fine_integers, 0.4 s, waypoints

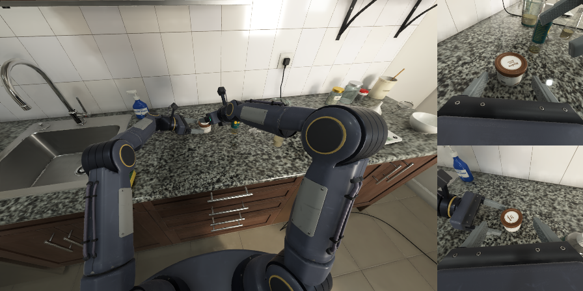R 659 -88 1024, 76 34 -56, 41 -91 0, 92. L 710 -23 939, 26 -87 -42, -96 -29 0, 88. Camera 54 -15 1431, 70 -13 -70, -18 -98 0
65879,-8800,102383,-25523,-5454,-13615,9200,70998,-2322,93926,17762,-13197,11334,8800

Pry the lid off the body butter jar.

69021,-7594,99828,-25521,-5457,-13618,8300,72166,-6029,91836,17718,-13147,11399,8800
